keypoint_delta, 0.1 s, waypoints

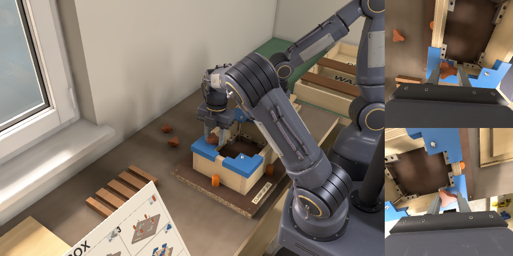R 279 767 1049, 0 100 0, 71 0 70, 39. L 77 769 964, 0 100 0, 87 0 -50, 39. Base. Camera 908, 0 60 80, 100 -1 0

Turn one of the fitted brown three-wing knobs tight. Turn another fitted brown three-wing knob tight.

R501500497498500537503500462 L496500497466500488536500512 B500500500
